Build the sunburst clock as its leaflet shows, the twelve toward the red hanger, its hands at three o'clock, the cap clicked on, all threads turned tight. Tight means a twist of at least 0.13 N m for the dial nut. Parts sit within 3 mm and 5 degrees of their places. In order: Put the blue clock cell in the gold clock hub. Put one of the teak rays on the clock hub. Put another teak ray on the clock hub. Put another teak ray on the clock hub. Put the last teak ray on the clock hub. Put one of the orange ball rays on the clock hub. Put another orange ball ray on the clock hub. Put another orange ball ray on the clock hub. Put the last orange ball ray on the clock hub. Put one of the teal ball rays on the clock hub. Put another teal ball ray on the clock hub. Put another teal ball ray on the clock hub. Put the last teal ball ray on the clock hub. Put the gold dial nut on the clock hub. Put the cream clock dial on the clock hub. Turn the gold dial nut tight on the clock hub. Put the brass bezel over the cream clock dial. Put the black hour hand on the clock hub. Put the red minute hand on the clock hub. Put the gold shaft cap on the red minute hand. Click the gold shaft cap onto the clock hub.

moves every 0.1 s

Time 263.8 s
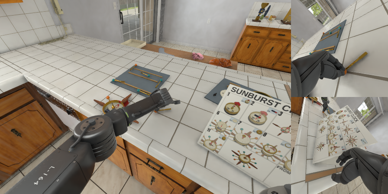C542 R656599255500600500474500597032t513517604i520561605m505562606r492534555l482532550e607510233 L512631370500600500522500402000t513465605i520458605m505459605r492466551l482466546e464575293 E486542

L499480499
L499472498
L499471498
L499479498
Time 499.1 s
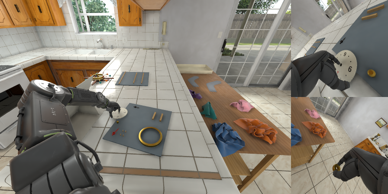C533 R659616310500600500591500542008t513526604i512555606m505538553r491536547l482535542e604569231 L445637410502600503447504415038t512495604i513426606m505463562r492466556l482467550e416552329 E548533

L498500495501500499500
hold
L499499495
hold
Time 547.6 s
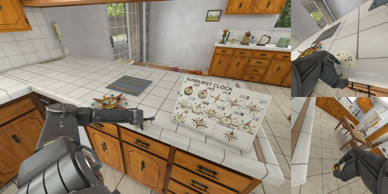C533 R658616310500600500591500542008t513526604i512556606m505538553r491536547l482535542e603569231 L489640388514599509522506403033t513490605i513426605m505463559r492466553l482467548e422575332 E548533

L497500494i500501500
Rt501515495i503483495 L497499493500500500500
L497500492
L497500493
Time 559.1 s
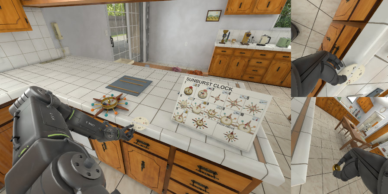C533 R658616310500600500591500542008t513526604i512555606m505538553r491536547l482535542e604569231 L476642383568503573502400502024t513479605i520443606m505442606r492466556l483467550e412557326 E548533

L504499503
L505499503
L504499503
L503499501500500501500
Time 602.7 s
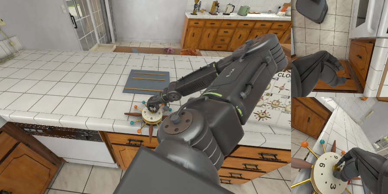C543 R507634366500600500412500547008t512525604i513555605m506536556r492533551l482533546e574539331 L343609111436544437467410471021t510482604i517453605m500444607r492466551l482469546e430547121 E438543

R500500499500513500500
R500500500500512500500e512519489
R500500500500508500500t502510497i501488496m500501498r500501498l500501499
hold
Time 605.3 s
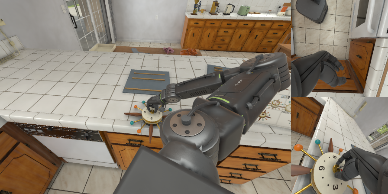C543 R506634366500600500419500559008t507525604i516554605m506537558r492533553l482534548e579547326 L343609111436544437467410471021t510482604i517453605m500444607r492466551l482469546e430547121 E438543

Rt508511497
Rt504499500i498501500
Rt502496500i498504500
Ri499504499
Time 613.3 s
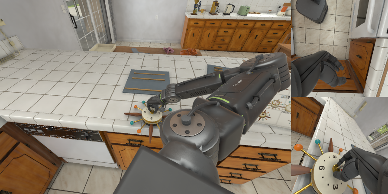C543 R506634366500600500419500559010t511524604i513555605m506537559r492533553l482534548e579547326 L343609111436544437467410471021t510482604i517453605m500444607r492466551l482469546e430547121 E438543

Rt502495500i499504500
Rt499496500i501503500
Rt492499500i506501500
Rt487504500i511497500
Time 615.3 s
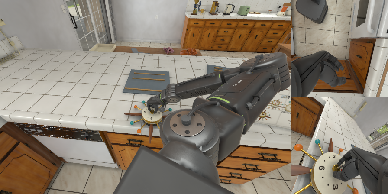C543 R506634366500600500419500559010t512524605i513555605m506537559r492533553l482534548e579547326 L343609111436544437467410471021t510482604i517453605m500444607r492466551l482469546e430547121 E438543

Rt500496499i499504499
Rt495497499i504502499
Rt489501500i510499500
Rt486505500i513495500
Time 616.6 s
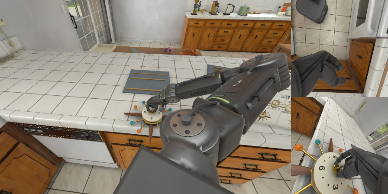C543 R506634366500600500419500559003t502528605i522551605m506537559r492533553l482534548e579547326 L343609111436544437467410471021t510482604i517453605m500444607r492466551l482469546e430547121 E438543

R501500500t511507498i494492497
Rt511508497i495492496
Rt510510497i496491497
Rt509511497
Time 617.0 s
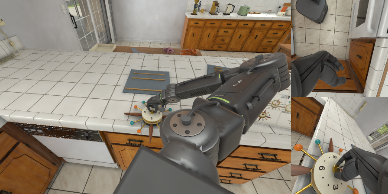C543 R506634366500600500419500559009t509524604i514554605m506537559r492533553l482534548e579547326 L343609111436544437467410471021t510482604i517453605m500444607r492466551l482469546e430547121 E438543

Rt504500500i498500500
Rt503497500i499503500
Rt501496500i499504500
Rt498497499i502503499
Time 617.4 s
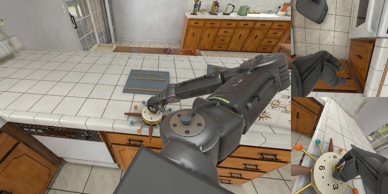C543 R506634366500600500419500559013t513522605i512557605m506537559r492533553l482534548e579547326 L343609111436544437467410471021t510482604i517453605m500444607r492466551l482469546e430547121 E438543

Rt492499500i508500500
Rt487504500i513496500
Rt486507500i512493500
Rt493508499i507492499
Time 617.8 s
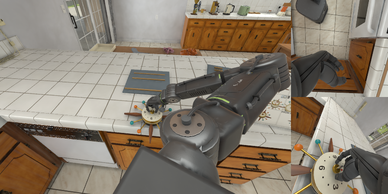C543 R506634366500600500419500559013t503522605i522556605m506537559r492533553l482534548e579547326 L343609111436544437467410471021t510482604i517453605m500444607r492466551l482469546e430547121 E438543

Rt501509499i499491498
Rt508511499i495490498
Rt509510499i494490497
Rt509506500i495493498
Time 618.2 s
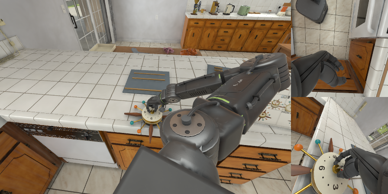C543 R506634366500600500419500559002t501529604i524549605m506537559r492533553l482534548e579547326 L343609111436544437467410471021t510482604i517453605m500444607r492466551l482469546e430547121 E438543

hold
Rt509506499i494493497
Rt510506498i494493497
Rt511507498i494493497
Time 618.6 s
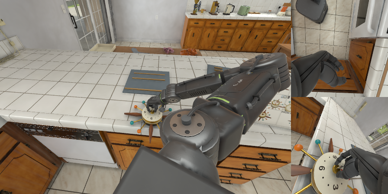C543 R506634366500600500419500559005t503527605i521552605m506537559r492533553l482534548e579547326 L343609111436544437467410471021t510482604i517453605m500444607r492466551l482469546e430547121 E438543

Rt511508497i495492497
Rt511509497i496491497
Ri497490497
Rt508511497
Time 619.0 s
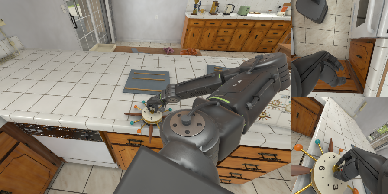C543 R506634366500600500419500559009t510524605i514554605m506537559r492533553l482534548e579547326 L343609111436544437467410471021t510482604i517453605m500444607r492466551l482469546e430547121 E438543

Rt503498500i498502500
Rt502496500i499504500
Rt499496499i500504499
Rt494498499i505502499
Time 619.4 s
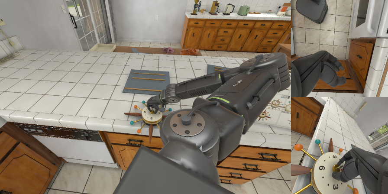C543 R506634366500600500419500559014t513521604i513557605m506537559r492533553l482534548e579547326 L343609111436544437467410471021t510482604i517453605m500444607r492466551l482469546e430547121 E438543

R501500500t488502500i511498500
Rt486506500i513494500
Rt490508500i510493500
Rt498509500i502492499
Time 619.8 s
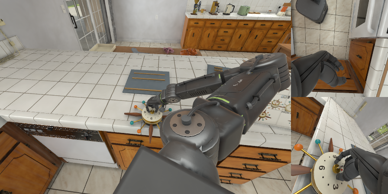C543 R506634366500600500419500559008t499525604i526553605m506537559r492533553l482534548e579547326 L343609111436544437467410471021t510482604i517453605m500444607r492466551l482469546e430547121 E438543

Rt505510500i496490498
Rt509511499i494489497
Rt509506500i495492498
Rt509506499i495493497
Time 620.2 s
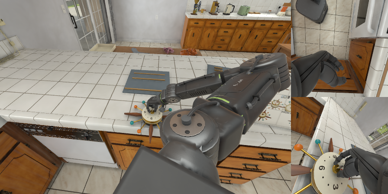C543 R506634366500600500419500559001t501530605i524549605m506537559r492533553l482534548e579547326 L343609111436544437467410471021t510482604i517453605m500444607r492466551l482469546e430547121 E438543

Rt509505499i494493497
Rt510506498i494493497
Rt510506498i494493497
Rt511508497i495492496
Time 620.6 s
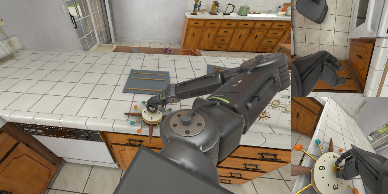C543 R506634366500600500419500559006t504526604i520552605m506537559r492533553l482534548e580547326 L343609111436544437467410471021t510482604i517453605m500444607r492466551l482469546e430547121 E438543

Rt511509497i495491496
Ri496490497
Rt508511497i498490497
Rt503499500i498501500
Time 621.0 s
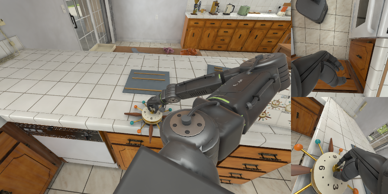C543 R506634366500600500419500559009t511524605i513555605m506537559r492533553l482534548e579547326 L343609111436544437467410471021t510482604i517453605m500444607r492466551l482469546e430547121 E438543

Rt502496500i499503500
Ri499504500
Rt496497500i503502500
Rt490500500i509499500
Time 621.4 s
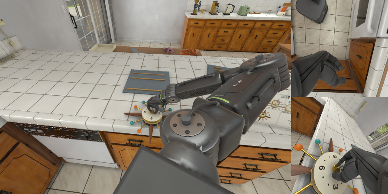C543 R506634366500600500419500559015t513521605i513558605m506537559r492533553l482534548e579547326 L343609111436544437467410471021t510482604i517453605m500444607r492466551l482469546e430547121 E438543

Rt486505500i513495500
Rt487507499i512493499
Rt494508499i505493499
Rt502510499i498491498
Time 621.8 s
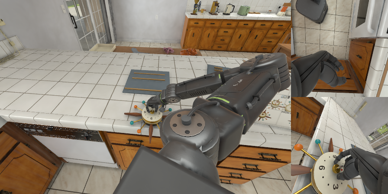C543 R506634366500600500419500559006t498526604i526552605m506537559r492533553l482534548e579547326 L343609111436544437467410471021t510482604i517453605m500444607r492466551l482469546e430547121 E438543

Rt508511499i494489497
Rt510507500i494492498
hold
Rt509505499
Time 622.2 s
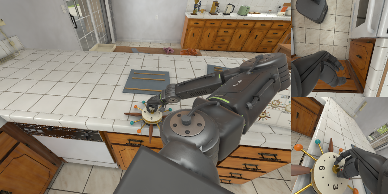C543 R506634366500600500419500559002t501529604i523550605m506537559r492533553l482534548e579547326 L343609111436544437467410471021t510482604i517453605m500444607r492466551l482469546e430547121 E438543

Rt509506499i495493497
Rt511506498i495493497
Rt511507498i494492497
Rt511508497i495492496
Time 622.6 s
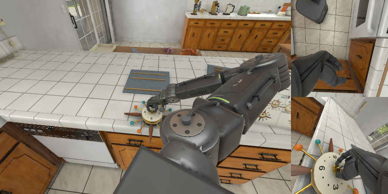C543 R506634366500600500419500559007t505526604i519553605m506537559r492533553l482534548e580547326 L343609111436544437467410471021t510482604i517453605m500444607r492466551l482469546e430547121 E438543

Rt510509497i495491497
Rt509510497
Rt504500500i497500500
Rt503498500i499502500
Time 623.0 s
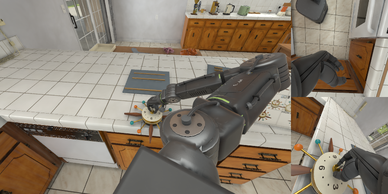C543 R506634366500600500419500559010t512524604i513555605m506537559r492533553l482534548e579547326 L343609111436544437467410471021t510482604i517453605m500444607r492466551l482469546e430547121 E438543

Rt501496500i499504500
Rt498496499i501503499
Rt492498500i506501500
Rt487503500i512497500
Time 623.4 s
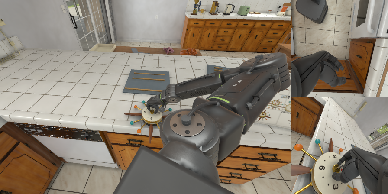C543 R506634366500600500419500559015t510520604i514558605m506537559r492533553l482534548e579547326 L343609111436544437467410471021t510482604i517453605m500444607r492466551l482469546e430547121 E438543

Rt486507500i513493500
Rt492508500i509492500
Rt500509500i501491499
Rt507511499i495490497
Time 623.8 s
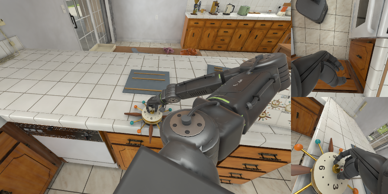C543 R506634366500600500419500559004t498527605i526551605m506537559r492533553l482534548e579547326 L343609111436544437467410471021t510482604i517453605m500444607r492466551l482469546e430547121 E438543

Rt509511499i493490497
Rt509506499i495492497
R501500500i496493497
Rt509506499i495493497
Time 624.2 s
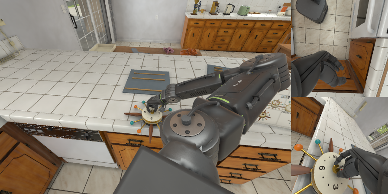C543 R506634366500600500419500559002t501529604i524550605m506537559r492533553l482534548e579547326 L343609111436544437467410471021t510482604i517453605m500444607r492466551l482469546e430547121 E438543

Rt510506498i494493497
Rt511506498i494493497
Rt511508497i494492496
Rt510509497i495491497
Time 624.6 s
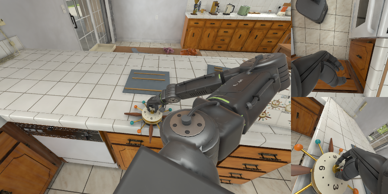C543 R506634366500600500419500559008t506525604i518553605m506537559r492533553l482534548e579547326 L343609111436544437467410471021t510482604i517453605m500444607r492466551l482469546e430547121 E438543

Rt509510497
hold
Rt503499500i499501500
Rt502496500i499504500
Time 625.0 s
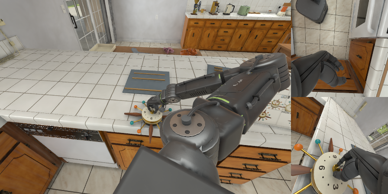C543 R506634366500600500419500559010t512524605i513555605m506537559r492533553l482534548e579547326 L343609111436544437467410471021t510482604i517453605m500444607r492466551l482469546e430547121 E438543

Rt500496500
Rt495497499i504502499
Rt489501500i510498500
Rt486505500i513495500
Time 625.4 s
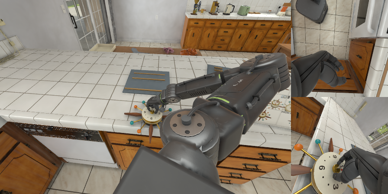C543 R506634366500600500419500559015t508520604i517558605m506537559r492533553l482534548e579547326 L343609111436544437467410471021t510482604i517453605m500444607r492466551l482469546e430547121 E438543

Rt489508500i510493500
Rt496509500i503492499
Rt504510499i497490498
Rt509511499i494489497
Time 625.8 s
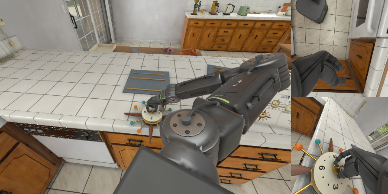C543 R506634366500600500419500559004t498528605i526551605m506537559r492533553l482534548e579547326 L343609111436544437467410471021t510482604i517453605m500444607r492466551l482469546e430547121 E438543

Rt510506500i495492498
Rt509505499
Rt509506499i495493497
Rt509506498
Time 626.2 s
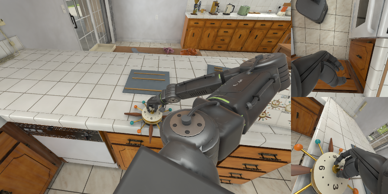C543 R506634366500600500419500559003t502529604i523550605m506537559r492533553l482534548e579547326 L343609111436544437467410471021t510482604i517453605m500444607r492466551l482469546e430547121 E438543

Rt510506498i494493496
Rt511507498i494492497
R501500500i494492497
Rt510510497i495491497
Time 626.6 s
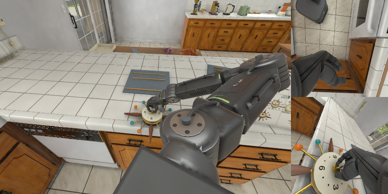C543 R506634366500600500419500559008t507525605i517554605m506537559r492533553l482534548e579547326 L343609111436544437467410471021t510482604i517453605m500444607r492466551l482469546e430547121 E438543

Rt509511497
Rt504500499i498500499
Rt502497500i499503500
Rt501496500i499504500
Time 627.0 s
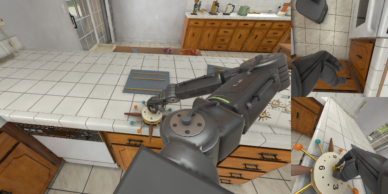C543 R506634366500600500419500559012t512523605i512556605m506537559r492533553l482534548e579547326 L343609111436544437467410471021t510482604i517453605m500444607r492466551l482469546e430547121 E438543

Rt497497500i502503500
Rt492500500i508500500
Rt487504500i513496500
Rt487507500i513493500
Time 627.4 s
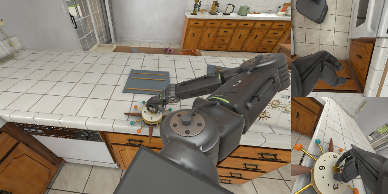C543 R506634366500600500419500559014t505521605i520557605m506537559r492533553l482534548e579547326 L343609111436544437467410471021t510482604i517453605m500444607r492466551l482469546e430547121 E438543

Rt493508499i507493499
Rt501509499i499491498
Rt507511499i494490498
Rt509510499i494490498
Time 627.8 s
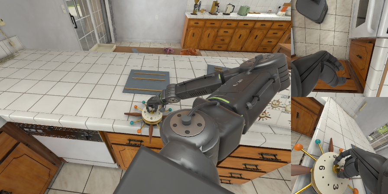C543 R506634366500600500419500559002t500529604i525550605m506537559r492533553l482534548e579547326 L343609111436544437467410471021t510482604i517453605m500444607r492466551l482469546e430547121 E438543

Rt509506500i495492498
Rt509506499i495493497
Rt510506499
Rt510506498i494493496
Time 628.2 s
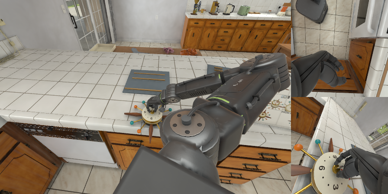C543 R506634366500600500419500559004t502528605i522551605m506537559r492533553l482534548e579547326 L343609111436544437467410471021t510482604i517453605m500444607r492466551l482469546e430547121 E438543

Rt511507498i494493497
Rt511508497i494492497
Rt510509497i495491497
Rt509510497
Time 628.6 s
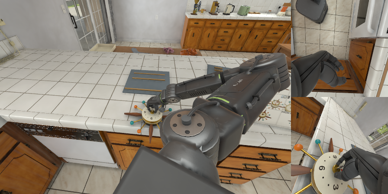C543 R506634366500600500419500559009t508524605i515554605m506537559r492533553l482534548e579547326 L343609111436544437467410471021t510482604i517453605m500444607r492466551l482469546e430547121 E438543

Rt508511497
Rt503499500i499502500
Rt502496500i499505500
Rt499496499i500504499
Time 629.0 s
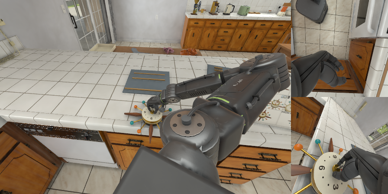C543 R506634366500600500419500559012t513522605i512556605m506537559r492533553l482534548e579547326 L343609111436544437467410471021t510482604i517453605m500444607r492466551l482469546e430547121 E438543

Rt494498499i506502499
Rt488502500i511498500
Rt486506500i513494500
Rt490508500i509493500
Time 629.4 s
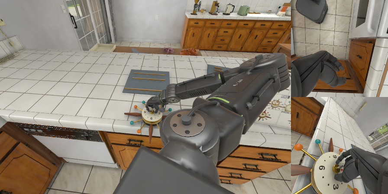C543 R506634366500600500419500559013t502522605i522556605m506537559r492533553l482534548e579547326 L343609111436544437467410471021t510482604i517453605m500444607r492466551l482469546e430547121 E438543

Rt498509499i502492499
Rt505510499i496490498
Rt509511499i494489497
Rt509506500i495492498
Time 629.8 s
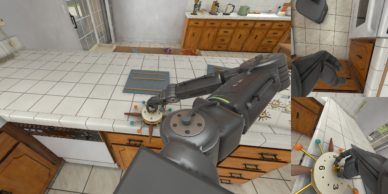C543 R506634366500600500419500559002t501529604i524550605m506537559r492533553l482534548e579547326 L343609111436544437467410471021t510482604i517453605m500444607r492466551l482469546e430547121 E438543

hold
Rt509506499i495493497
Rt510506498i495493497
Rt511506498i494493497
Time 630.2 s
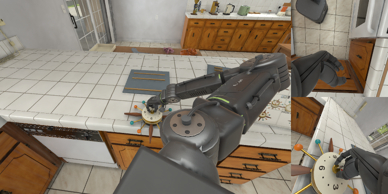C543 R506634366500600500419500559005t503527604i521551605m506537559r492533553l482534548e579547326 L343609111436544437467410471021t510482604i517453605m500444607r492466551l482469546e430547121 E438543

Rt511507498i494492497
Rt511508498i494492497
Rt510510497
hold
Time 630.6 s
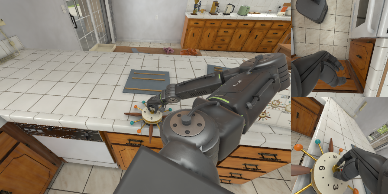C543 R506634366500600500419500559009t510524605i514554605m506537559r492533553l482534548e579547326 L343609111436544437467410471021t510482604i517453605m500444607r492466551l482469546e430547121 E438543

Rt504500500i498501500
Rt502496500i498504500
Ri499504500
Rt496497499i503503499
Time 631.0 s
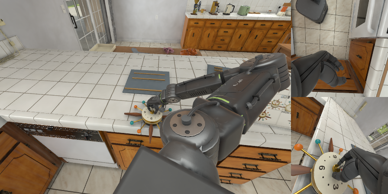C543 R506634366500600500419500559014t513521605i512558605m506537559r492533553l482534548e579547326 L343609111436544437467410471021t510482604i517453605m500444607r492466551l482469546e430547121 E438543

Rt490500499i509499499
Rt486505500i513495500
Rt488507500i512493500
Rt495508500i505492500
